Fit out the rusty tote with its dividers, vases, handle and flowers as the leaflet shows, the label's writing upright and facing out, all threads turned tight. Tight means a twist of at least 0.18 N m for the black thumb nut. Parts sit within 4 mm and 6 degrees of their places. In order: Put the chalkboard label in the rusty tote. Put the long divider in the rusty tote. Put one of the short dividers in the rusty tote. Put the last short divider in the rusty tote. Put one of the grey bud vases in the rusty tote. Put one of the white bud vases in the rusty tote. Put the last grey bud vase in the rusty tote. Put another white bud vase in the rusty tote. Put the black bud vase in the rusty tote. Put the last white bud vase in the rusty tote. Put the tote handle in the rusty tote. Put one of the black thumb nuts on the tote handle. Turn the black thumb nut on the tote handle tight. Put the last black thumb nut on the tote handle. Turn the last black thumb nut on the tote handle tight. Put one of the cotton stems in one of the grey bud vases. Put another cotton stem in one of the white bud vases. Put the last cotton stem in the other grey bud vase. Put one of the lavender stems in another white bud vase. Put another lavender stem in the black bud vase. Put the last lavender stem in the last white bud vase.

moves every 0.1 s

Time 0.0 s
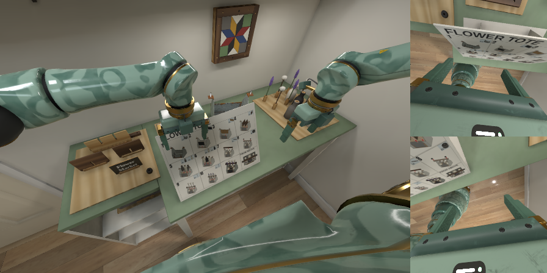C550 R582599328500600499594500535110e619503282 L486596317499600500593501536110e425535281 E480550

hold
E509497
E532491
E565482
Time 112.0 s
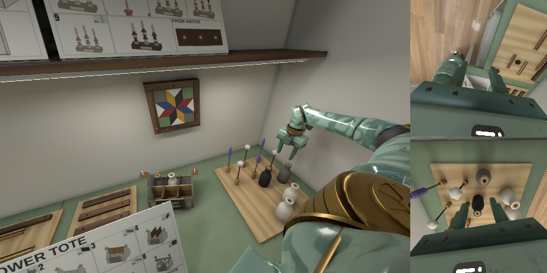C535 R598621379500600500559500419050e612552309 L346607219500600499457501590050e384554158 E458534

R534529500500504500500
R521524501501503500500
R511516500501502499500
R505508500
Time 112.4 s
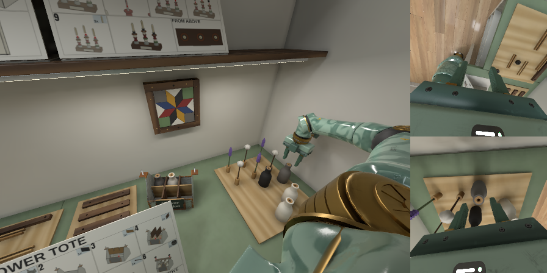C535 R608632379500600501555500416050e611553310 L346607219501600499457501590050e384554158 E458534

R502504500500501500500
hold
R500500500
hold
hold
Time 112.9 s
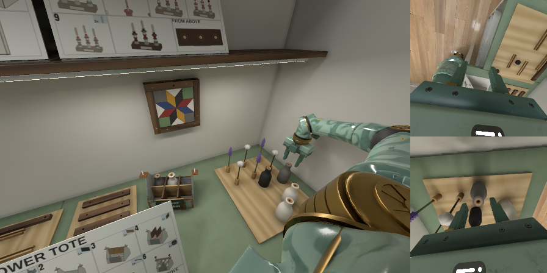C535 R609633379500600500554500416050e611553311 L346607219500600499457501590050e384554158 E458534

R499511500
R499522500
R499520501
R500512500
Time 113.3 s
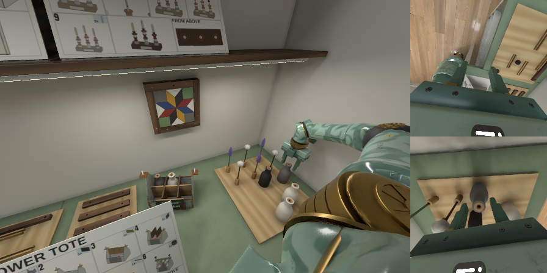C535 R608640379500600500554500416050e609553314 L346607219501600499457501590050e384554158 E458534

R500506499
R500503499
hold
hold
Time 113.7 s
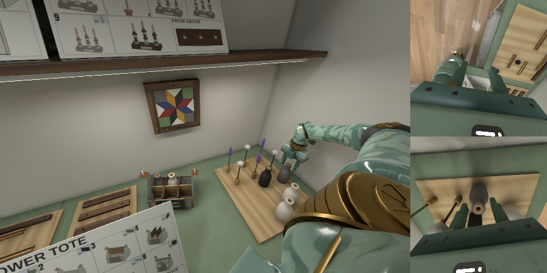C535 R608641379500600500554500416050e608553314 L346607219501600499457501590050e384554158 E458534

R500500500500500500473
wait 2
R500500500500500500494
hold
R500500500500500500493
R500500500500500500504
hold
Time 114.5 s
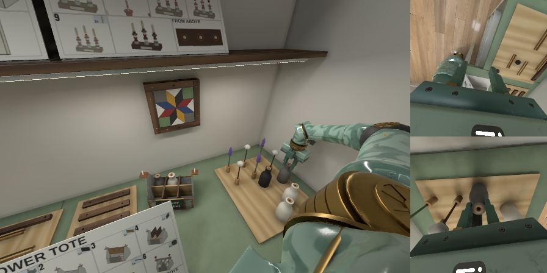C535 R608641379500600500554500416027e608553315 L346607219501600499457501590050e384554158 E458534

hold
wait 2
R500485499
R500469498
R500456496500501500500
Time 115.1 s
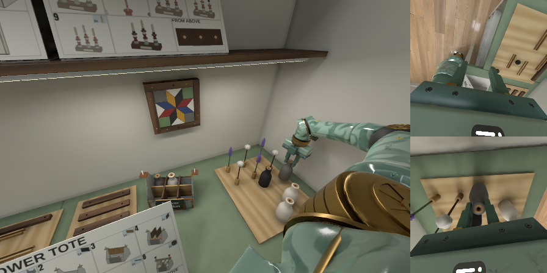C535 R608633379500600500554500416027e610553311 L346607219500600499457501590050e384554158 E458534

R500448494500502500500
R497444492500502500500
R492446491500502500500
R480453487500504500500
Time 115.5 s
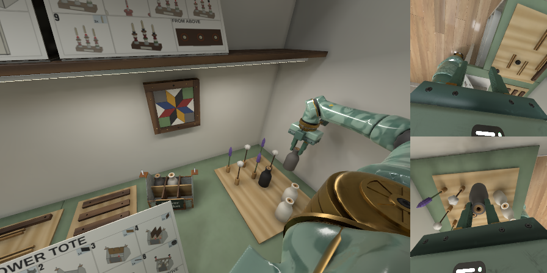C535 R607613376500600501552500414027e615549304 L346607219500600499457501590050e384554158 E458534

R467462483500505500500
R457473481499506500500e503498494
R452483480499506500500e501502498
R449491480500506501500e499503502
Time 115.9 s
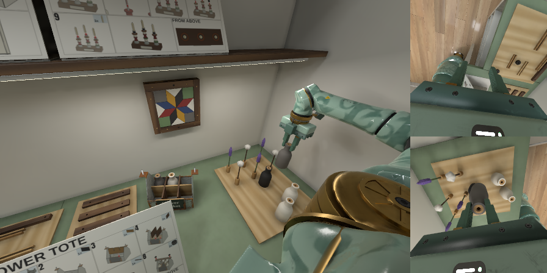C535 R588600367501600501543500410027e617547301 L346607219500600499457501590050e384554158 E458534

R448495479500506501500e498501504
R447497478499506501500e495503510
R446497478499506501500e492504515
R446497480500506501500
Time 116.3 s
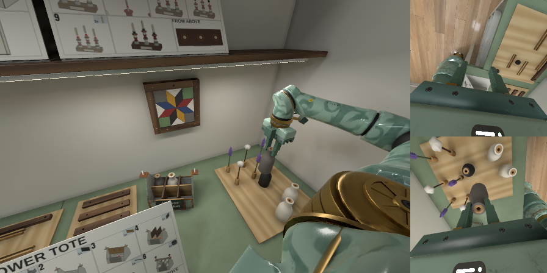C535 R565599358501600500535500406027e615549305 L346608219500600499457501590050e384554158 E458534

R446497482500506501500
R445497487500506501500
R443497493499507501500
R443498503499507500500
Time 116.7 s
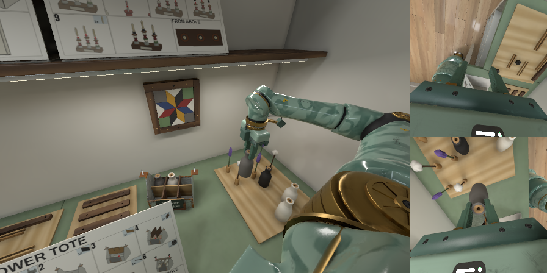C535 R542599354501600500526500403027e607548317 L346608219500600499457501590050e384554158 E458534

R445498512500506500500
R448498521501506501500
R451498527501506501500
R454498532500505501500
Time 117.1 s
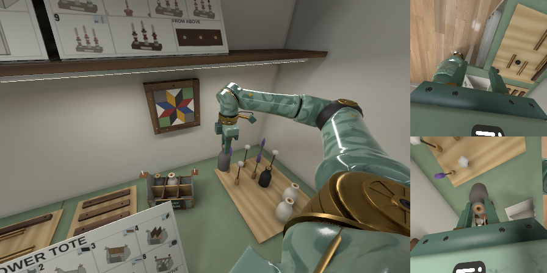C535 R520598363501600500517499402027e588546332 L346608219500600499457501590050e384554158 E458534

R455499534500505501500e451494525
R454499533501506501500
R452498529501507501500
R449499517501510500500
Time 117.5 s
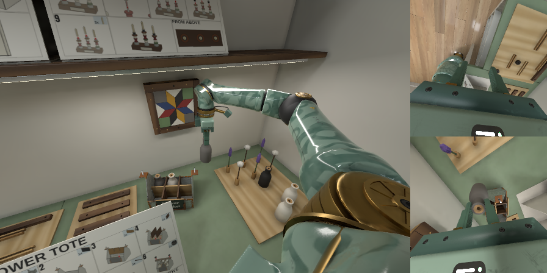C535 R501599377501600499508499400027e567545342 L346608219500600499457501590050e384554158 E458534

R446500505501514500500
R447500490501517500500
R453500480501519501500
R466504478501519501500
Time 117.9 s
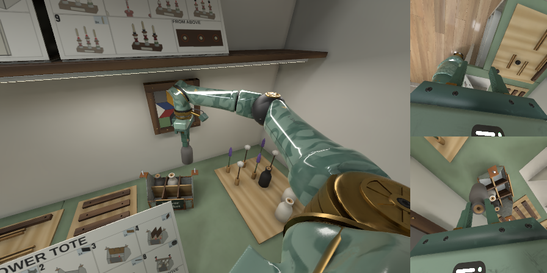C535 R482599373501600500485500401027e548546344 L346608219501600499457501590050e384554158 E458534

R479510480500519500500
R492513485500517500500
R500514489500514500500
R503509493500510500500
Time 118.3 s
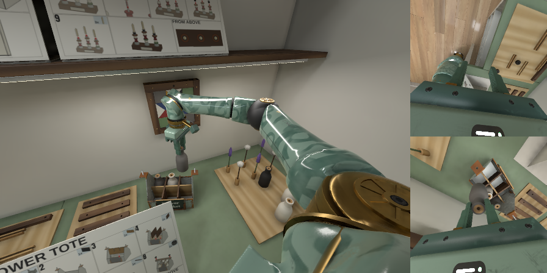C535 R477605366501600500460501409027e545550344 L346608219501600499457501590050e384554158 E458534

R503505495500506500500
hold
R500501499500501499500
hold
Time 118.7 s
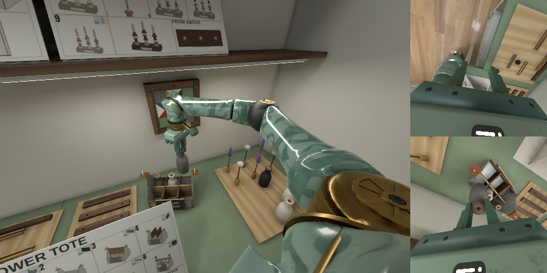C535 R477606365502600500456501410027e545551344 L346608219501600499457501590050e384554158 E458534

R500499499500500500500
hold
R501499500
hold
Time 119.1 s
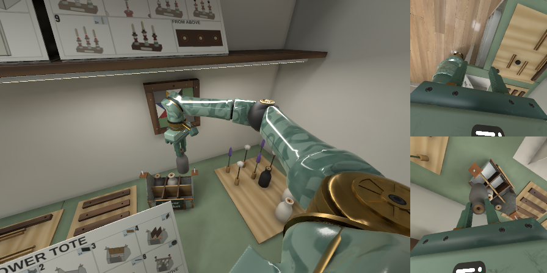C535 R477606365502600500456501410027e545551344 L346608219501600499457501590050e384554158 E458534

hold
R502509499
R504519498
R505524498
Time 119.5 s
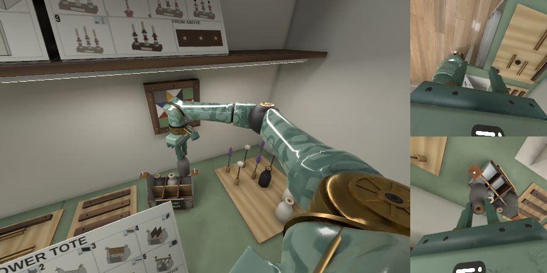C535 R478612365502600500456501410027e546553344 L346608219501600499457501590050e384554158 E458534

R504523499
R503521499
R502519499
R502517499
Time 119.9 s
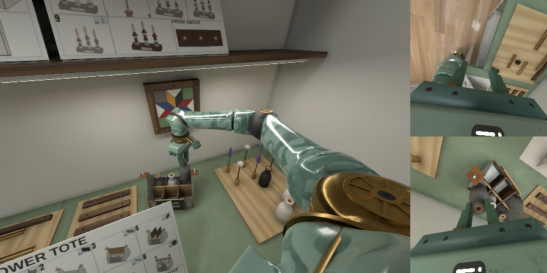C535 R479621365502600500456501410027e547558343 L346608219501600499457501590050e384554158 E458534

R501517499
R500521499
R500525499
R501528500
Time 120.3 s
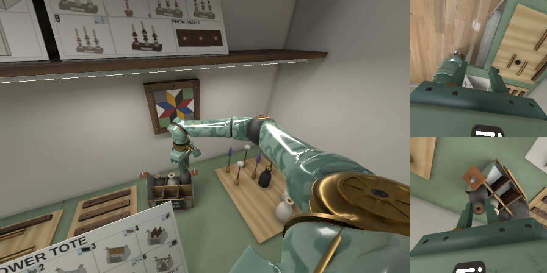C535 R479631364502600500456501410027e546562343 L346608219501600499457501590050e384554158 E458534

R501528500
R501525500
R500521499500500500500
R500514499
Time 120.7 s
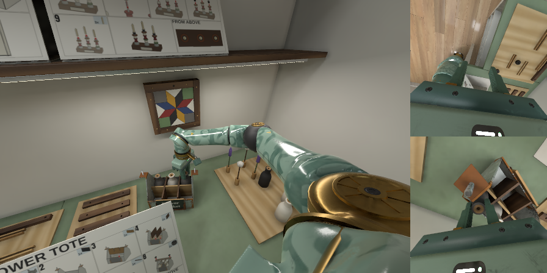C535 R479641365502600500456501410027e544568341 L346608219501600499457501590050e384554158 E458534

R501508499
R501503500
R501503500
hold
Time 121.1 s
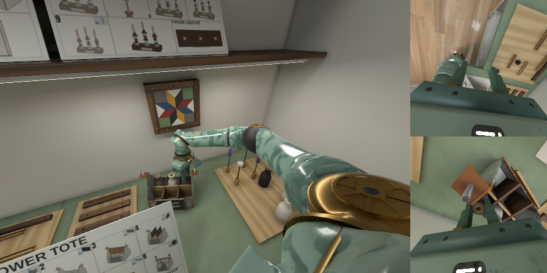C535 R479643365502600500456501410027e544569341 L346608219501600499457501590050e384554159 E458534

hold
R500500500
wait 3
R500499500
hold
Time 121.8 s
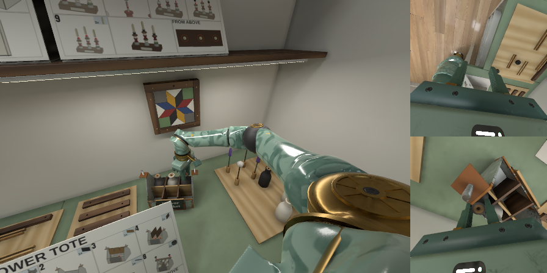C535 R479643365502600500456501410027e544569341 L346608219501600499457501590050e384554158 E458534

hold
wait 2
R501500499500500500515
hold
hold
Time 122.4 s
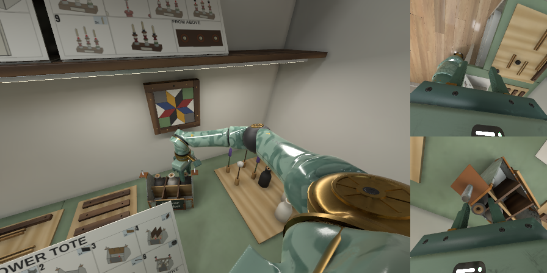C535 R479643364502600500456501410042e544569341 L346608219501600499457501590050e384554158 E458534

R500499500
R500493500
R500482500
R503470499500499500500
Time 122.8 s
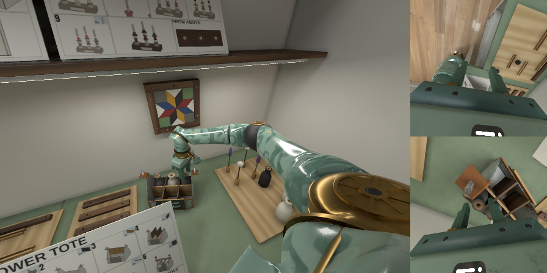C535 R479638364502600500456501410042e545567342 L346608219501600499457501590050e384554158 E458534

R507460498500497500500
R514455495500496500500
R524455492499495500500
R535462488499494500500
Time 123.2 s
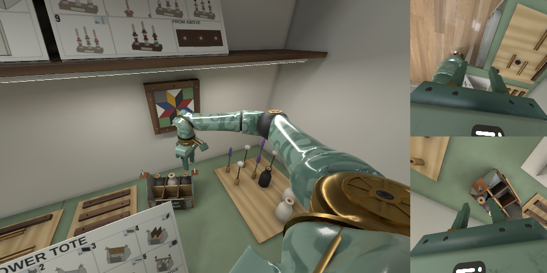C535 R487619362501600500462501408042e554558343 L346608219501600499457501590050e384554158 E458534

R545473485500493500500
R550484484500493500500
R553492483499494499500
R554497482499494499503
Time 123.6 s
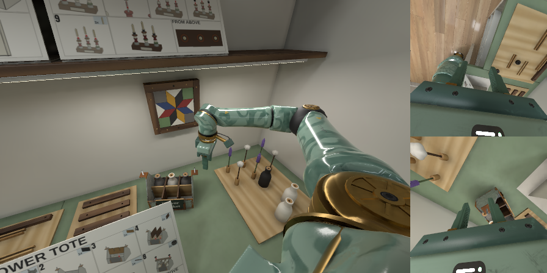C535 R508613355501600501471501404043e575552339 L346608219501600499457501590050e384554158 E458534

R554502481499493499500
R554505481499493499504
R554508482499494500500
R554510483500494500500
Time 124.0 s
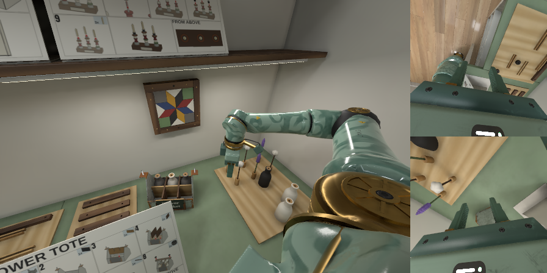C535 R530616348500600500480500402049e596550327 L346608219501600499457501590050e384554158 E458534

R553512482500494499500
R553513482499494499500
R552514483499494500500
R552514483500494500500e527490457
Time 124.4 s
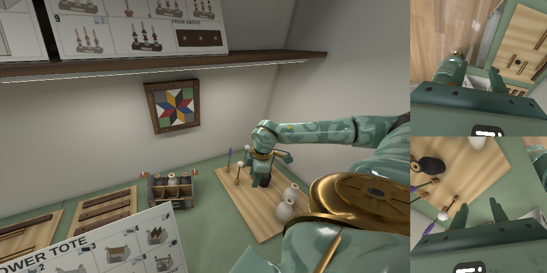C535 R553621340500600500489500401049e612544310 L346608219501600499457501590050e384554158 E458534

R551515483500493499500
R550516483500493500500
R551517483500494500500
R548517484500495499500e511489466
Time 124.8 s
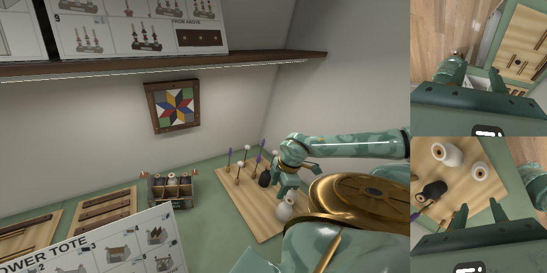C535 R574628333500600500499500400049e620538292 L346608219501600499457501590050e384554158 E458534

R543516486500495499500e508493472
R532512489500496500500e505495479
R520507493500498500500
R511503497
